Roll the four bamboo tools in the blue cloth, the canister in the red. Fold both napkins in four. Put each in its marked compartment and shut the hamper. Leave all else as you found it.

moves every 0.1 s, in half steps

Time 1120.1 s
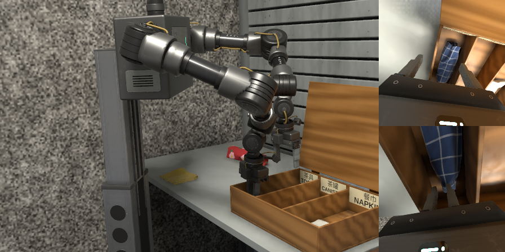C512 R547651618496600507548508413022e543547562 L584627643506600503549500413090e582518688

hold
hold
R500500500
R500504500
R500508500
R500510500
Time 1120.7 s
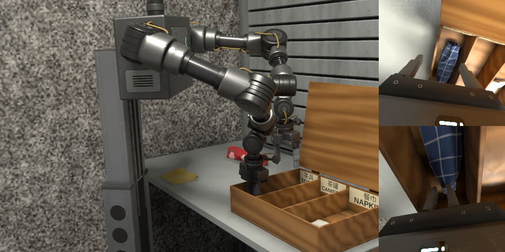C512 R547652618496600507548508413022e543548562 L584627643506600503549500413090e582518688

R500510500
R500510500
R500512500e500502504
R498512501
R498512501
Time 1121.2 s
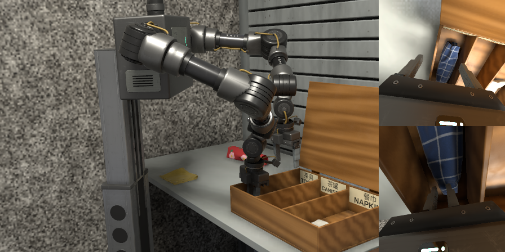C512 R547655618496600507548508413022e543549563 L584627643506600503549500413090e582518688

R500512500
R500512500
R500510500
R500510500
R500510500
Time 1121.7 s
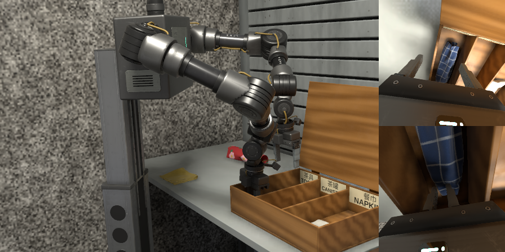C512 R547657618496600507548508413022e542551564 L584627643506600503549500413090e582518688

R500508500
hold
hold
hold
hold
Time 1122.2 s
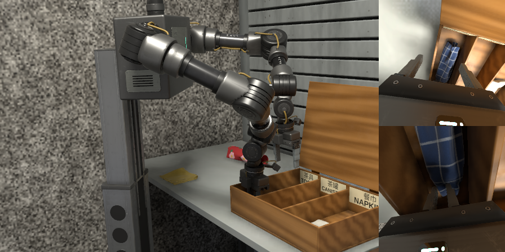C512 R547658618496600507548508413022e542552564 L584627643506600503549500413090e582518688

hold
hold
hold
hold
hold
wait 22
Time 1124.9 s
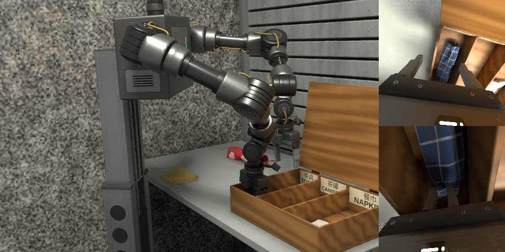C512 R547658618496600507548508413022e542552564 L584627643506600503549500413090e582518688

hold
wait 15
R498500501500500500497
hold
R497498503
R497498503500500500497
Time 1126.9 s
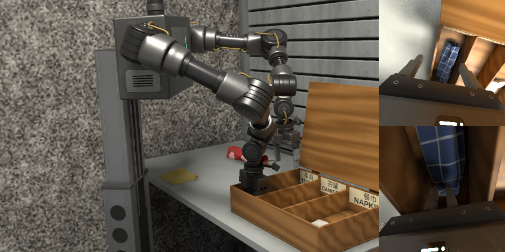C512 R547658618496600507548508413016e542552564 L584627643506600503549500413090e582518688

R498498505
R498500505500500500497
R497500503
R497500503500500500497
R497500503
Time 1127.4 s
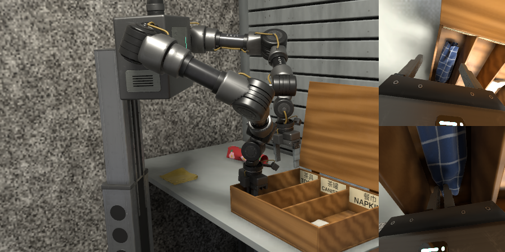C512 R546658619496600507548508413010e542552565 L584627643506600503549500413090e582518688

R498500505500500500497
hold
R501500502500500500497
R500500500
hold
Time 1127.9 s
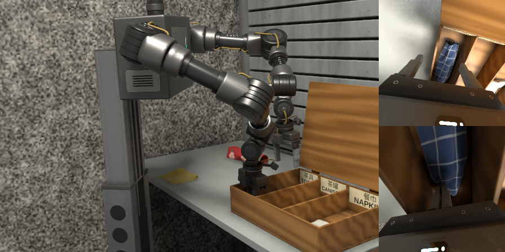C512 R546658620496600507548508413003e542552565 L584627643506600503549500413090e582518688

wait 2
R496500502
R495498504
R494498507
R494498507
R492498508
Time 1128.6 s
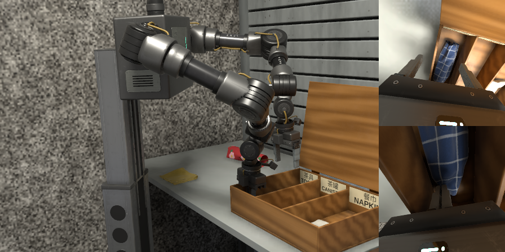C512 R545657621496600507548508413003e542552566 L584627643506600503549500413090e582518688

R494498505
R495500504
hold
hold
hold
R499500498500500500511
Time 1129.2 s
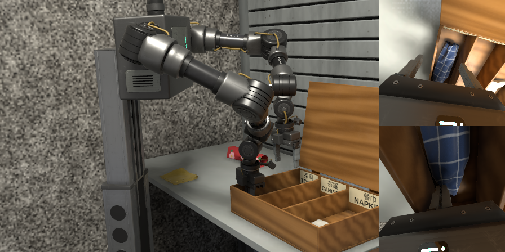C512 R544657621496600507548508413003e542553566 L584627643506600503549500413090e582518688

R501500497
R502500495
R504498494
R502494495
R501490497
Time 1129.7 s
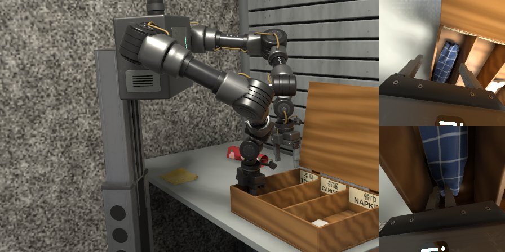C512 R545657620496600507548508413014e542552565 L584627643506600503549500413090e582518688

R502486499
R502478499e509482496
R500468500e510476493
R500460500e511472491
R498452501e511468491
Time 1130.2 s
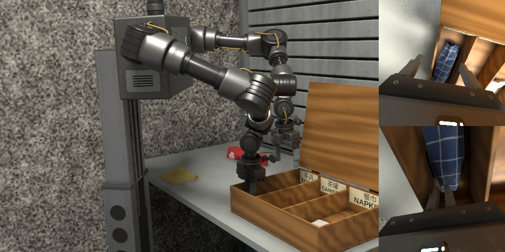C512 R545650620496600507548508413014e544547564 L584627643506600503549500413090e582518688

R497446499e513464490
R498444501e513462490
R499446503e513464494
R499450503e512466497
R497458503
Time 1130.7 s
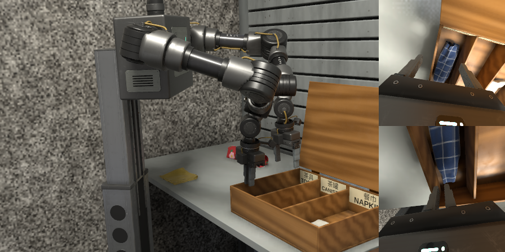C512 R545636620496600507548508413014e547538562 L584627643506600503549500413090e582518687

R498470505
R497484503
hold
R500498500
hold
hold
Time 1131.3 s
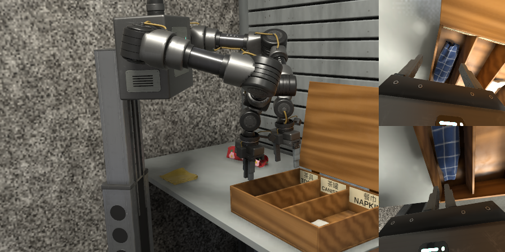C512 R544632621496600507548508413014e548536562 L584627643506600503549500413090e582518688

R499492512500500500540
R497484523500500500540
R496480530500500500540
R495484528500500500537
R497490519
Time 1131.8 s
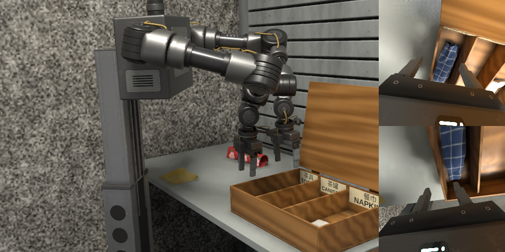C512 R544628627496600507548508413063e549534566 L584627643506600503549500413090e582518688

R499496507
hold
hold
hold
hold
hold
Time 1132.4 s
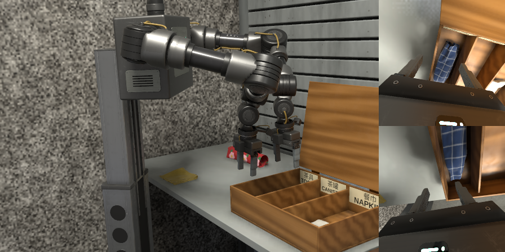C512 R544628627496600507548508413064e550534567 L584627643506600503549500413090e582518688

R486500489498492495462 L483496512500492500500
R472500477495486489500 L466492522500484500500
R464500474494482487500 L456490528500482500500
R466498478495482489500 L459490525500482500500
R478500486495488494500 L475494518500488500500
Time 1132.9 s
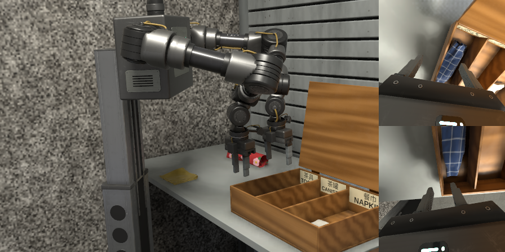C512 R537628623503600504558502419035e549534566 L576626648506600504559500419090e583518692

L490498507
hold
R502500499
hold
hold
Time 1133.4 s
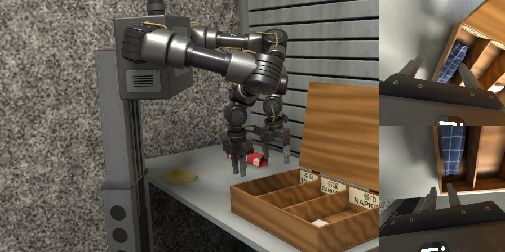C512 R537628622504600503560500420026e549534567 L575625649505600504561500421090e583518692

hold
hold
hold
B500500504
B500500512
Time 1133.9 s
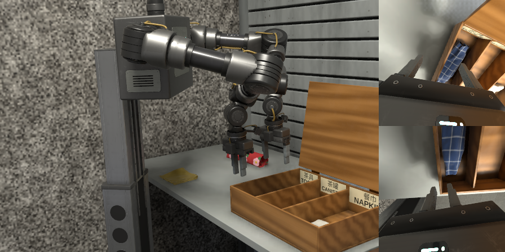C512 R537628622504600503560500420026e550534567 L575625650505600504561500421090e583518693

B500500521
L500500504 B500500529
B500500537
B500500544
R499500503 B500500551
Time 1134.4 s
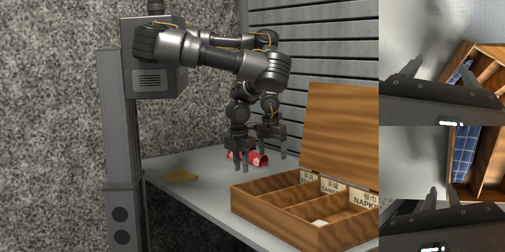C512 R540628633504600503570500429026e559534578 L574626665505600505571500430090e577518707

B500500558
B500500564
L499500503 B500500568
B500500573
B500500577
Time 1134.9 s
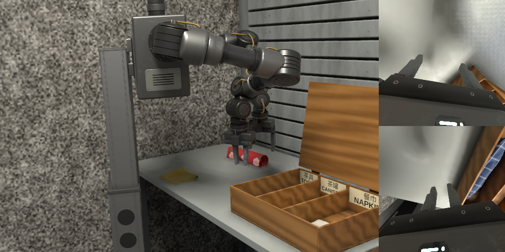C512 R542628654503600504586500449026e574534605 L567626694503600506587500450090e561518735

B500500579
R499498503 L498498501 B500500581
B500500583
B500500583
B500500582
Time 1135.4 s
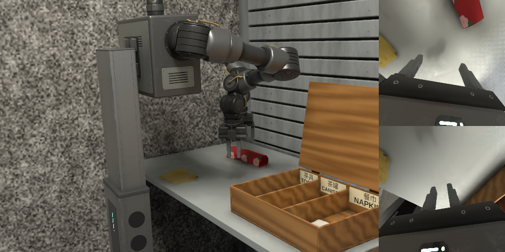C512 R537628680501600505597500478026e583534643 L549625726501600506598500479090e531518762

R499500498 B500500581
B500500578
B500500575
B500500571
B500500567
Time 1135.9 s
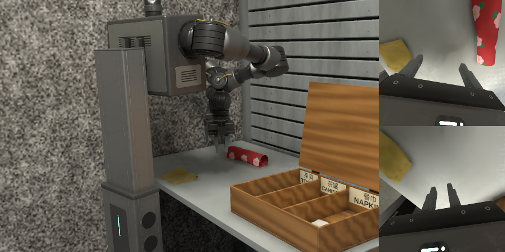C512 R526628701500600505600500506026e580534679 L525625748500600507600500507090e496518778

B500500562
B500500554
B500500549
B500500542
R502500499 L502500499 B500500533
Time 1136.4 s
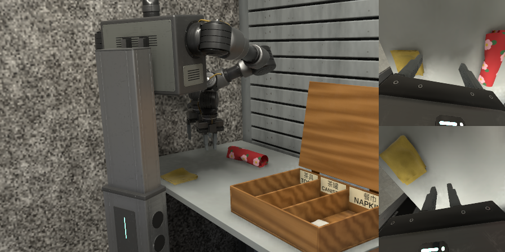C512 R516628713499600505597500525026e572534703 L505625759498600506597500526090e470518783

B500500524
B500500517
R503500497 L503500497 B500500509
hold
hold
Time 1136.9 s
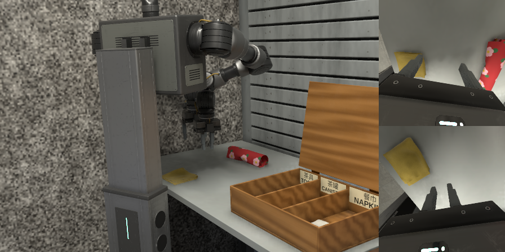C512 R513628715499600505596500529026e570534709 L501626761498600506595500530090e463518783

hold
hold
L499500503
L499500513500494500500
R498500501 L501502528500488500500
R492508506500498500500 L502504545500482500500
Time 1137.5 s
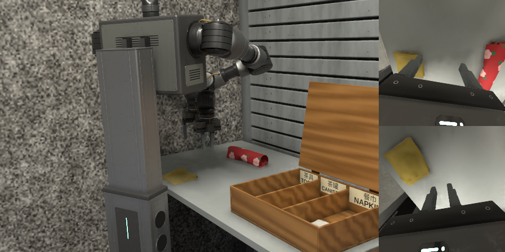C512 R513628715499600505596500529026e570534709 L501626763498600506594500534090e462518784

R482516513498494501500 L504504557499478498500
R472526521498492501500 L502504563499476498500
R464530527499490503500 L502504563500476500500
R462534528499488503500 L502504563500474500500
R462534528498488501500 L504502562500474500500
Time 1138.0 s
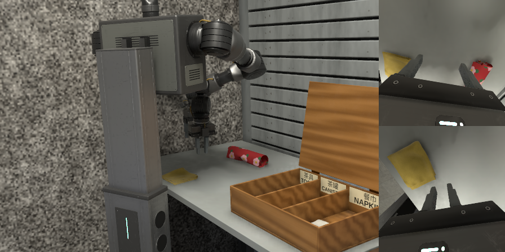C512 R506635721497600503593502536026e563539711 L502627779497600505585500553090e458519786

R462534528498488501500 L504504562499474498500
R462536528497490503500 L503504560499476498500
R464538527497490503500 L501504556500478500500
R467542524496490502500 L504502549500482500500
R471544524496492502500e453520508 L503502536500486500500
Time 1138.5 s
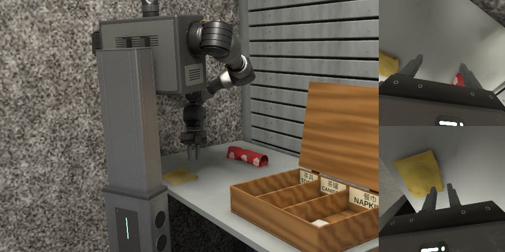C512 R497645728495600500589504545026e551546713 L503628794496600504572500569090e457521787

R474546520496494502500 L502502525500490500500
R480542518496496502500e464532494 L501500513500494500500
R485540511e476540485
R494532505498498501500e485532487
R498524501 L500500500
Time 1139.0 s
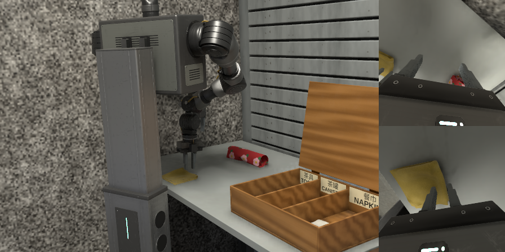C512 R492656731494600496588507548026e543554711 L503628797496600503569500573090e457522786

R500512500
hold
hold
hold
R499502498
R499506498
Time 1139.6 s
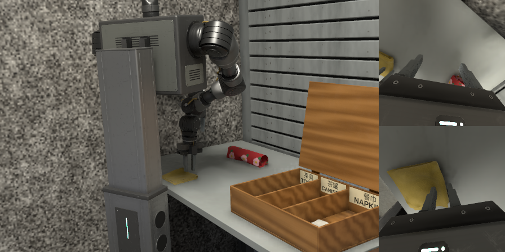C512 R492657731494600496587507548026e542555711 L503628797496600503569500573090e457522786

R499510498
R500510500
R500510500
R500508500
R499508498
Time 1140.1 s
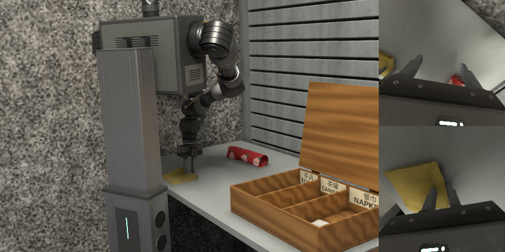C512 R492660731494600496588507548026e541557710 L503628797496600503569500573090e457522786

R499506498
R500504500
hold
hold
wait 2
R499502498
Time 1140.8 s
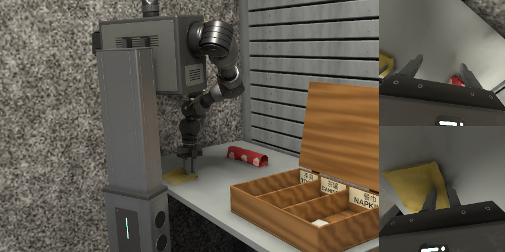C512 R492661731494600496587507548026e541557710 L503628797496600503569500573090e457522786

R500504500
R500502500
hold
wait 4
R500502500
hold
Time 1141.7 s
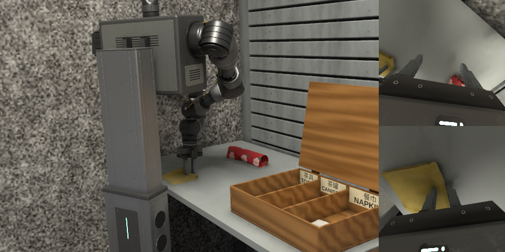C512 R492661731494600496588507548026e540558710 L503628797496600503569500573090e457522786

hold
hold
R499500498500500500474
R497500499
R497500497
R495500498
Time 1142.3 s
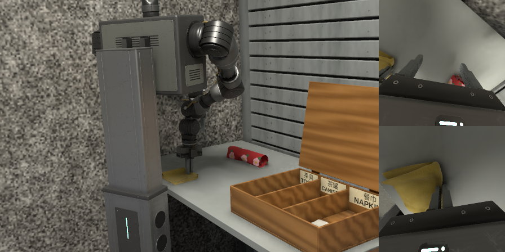C512 R491660731494600496587507548004e540557710 L503628797496600503569500573090e457522786

R496506495
R496506495
R496504495500500500500
R496504495
R496504495
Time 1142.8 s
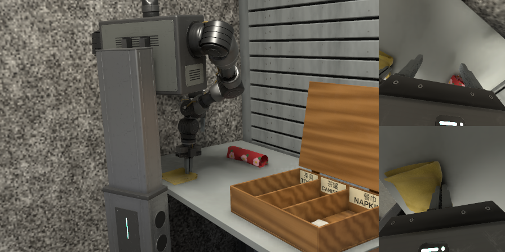C512 R491660731494600496588507548003e540557710 L503628797496600503569500573090e457522786

R496504495
R497504497
R497504499
R497504499
hold
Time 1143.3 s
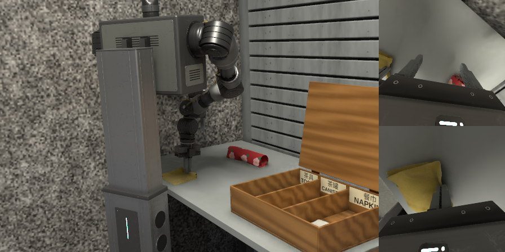C512 R490660730494600496588507548002e540557710 L503628797496600503569500573090e457522786

hold
R499498498
R497492499
R497484499
R499476498502500499500
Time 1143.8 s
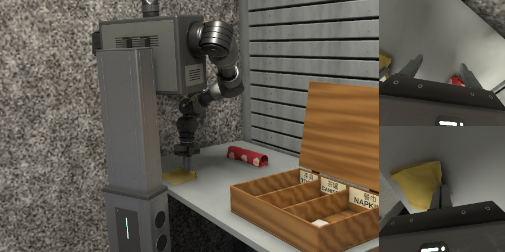C512 R489657730494600497588507548002e540557710 L503628798496600503569500573090e457522786

R499472498
R497474497504500498500
R495478498
R495482498503500497500
R495484498
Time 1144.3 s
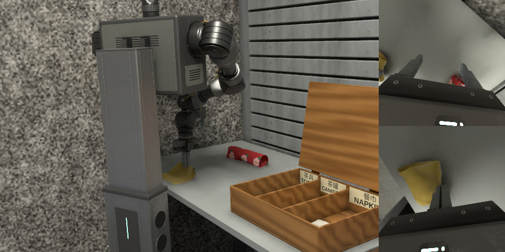C512 R488651729496600499588504548002e542554712 L503628797496600503569500573090e457522786

R497490499
R499494498
hold
hold
hold
R499492498502500499500
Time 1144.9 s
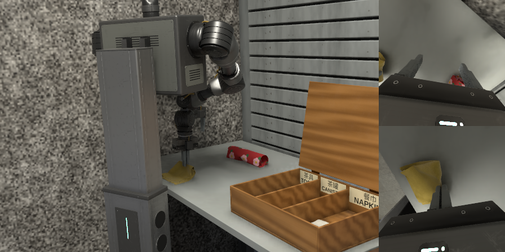C512 R488650729496600499588504548002e542553712 L503628797496600503569500573090e457522786

R499484498
R497474497502500499500
R496468495502500499500
R495464494
R498466495501500497500e499476512
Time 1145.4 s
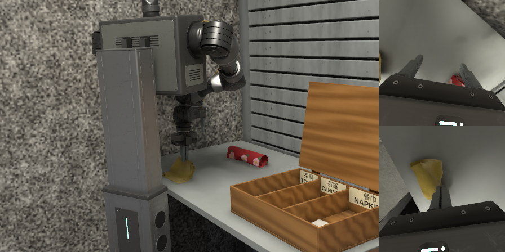C512 R487643728497600501588502548002e543550714 L503628797496600503569500573090e457522786

R498468495501500497500e497476512
R498472495501500497500
R497478497502500499500
R497486497
hold
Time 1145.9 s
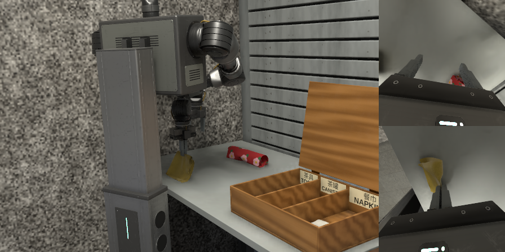C512 R487637727498600503588500548002e543546716 L503628797496600503569500573090e457522786

R500498500
hold
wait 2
R501490497
R505480496502500499500
R506470495
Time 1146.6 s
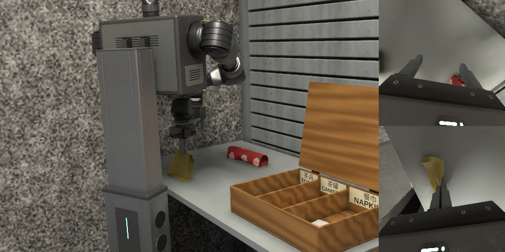C512 R487635727498600503588500548002e543544716 L503628798496600503569500573090e457522786

R508464494501500502500e513464510
R510460493501500502500e513450514
R514460492e512454512
R516464491e518464507
R521464493e520458506
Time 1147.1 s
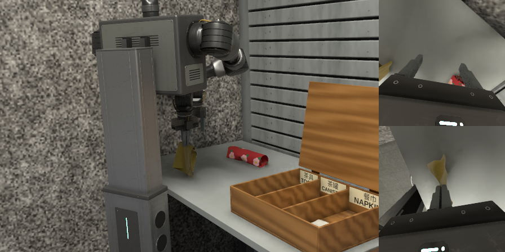C512 R490625725498600504588500548002e547534718 L503628797496600503569500573090e457522786

R525466493500500500500e518450507
R525468491e521456504
R523472492
R521476493
R515482495
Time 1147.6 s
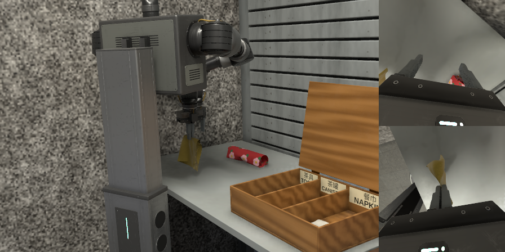C512 R496617723498600504588500548002e553525719 L503628797496600503569500573090e457522786

R512486497
hold
hold
hold
hold
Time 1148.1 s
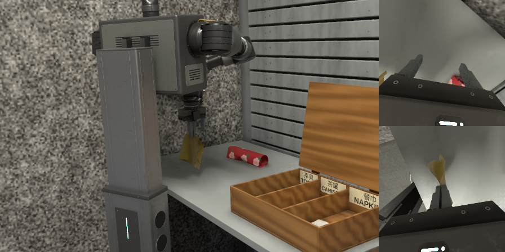C512 R497615723498600504588500548002e554523719 L503628797496600503569500573090e457522786

hold
hold
hold
hold
hold
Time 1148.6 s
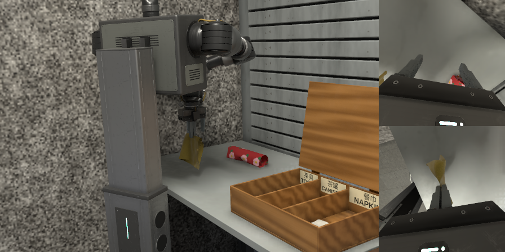C512 R497616723498600504588500548002e554524719 L503628797496600503569500573090e457522786

hold
hold
hold
hold
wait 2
B500500495
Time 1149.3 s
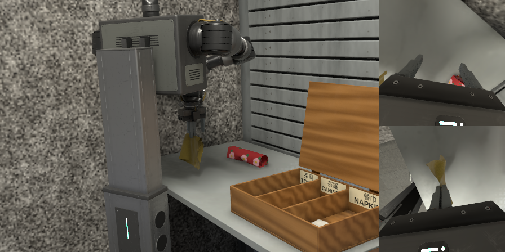C512 R497616723498600504588500548002e554524719 L503628797496600503569500573090e457522786

B500500485
B500500473
B500500461
R505500496 L505500496 B500500451
L505500496 B500500442
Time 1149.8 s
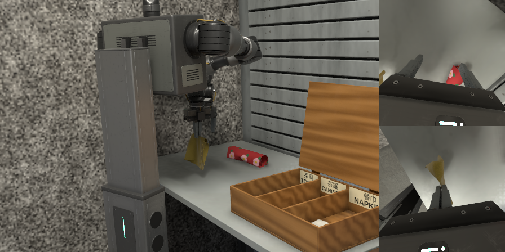C512 R503616719498600504592500540002e561524707 L516628793497600503575500566090e472522786

B500500434
L502498499 B500500429
B500500425
B500500422
B500500421
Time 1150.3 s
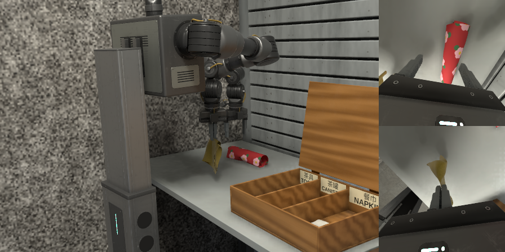C512 R519616705499600505599500515002e572524678 L551628773497600504590500544090e507522777

B500500423
B500500427
B500500432
R498498501 B500500439
B500500448
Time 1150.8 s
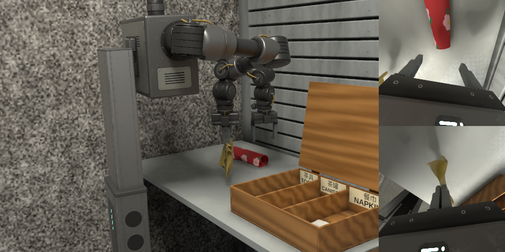C512 R532616686501600505599500487002e575524647 L580628743499600505598500518090e539522759

B500500457
B500500468
L497500503 B500500480
R499500503 B500500491
hold
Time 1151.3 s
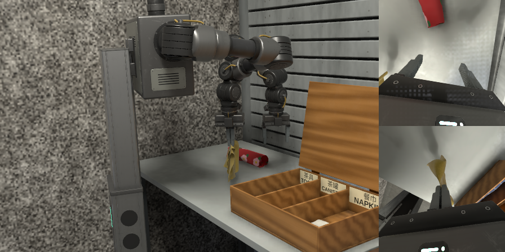C512 R535615676501600505597500475002e574523634 L591628727499600505600500505090e550522750

L499500503
hold
R500500500
hold
hold
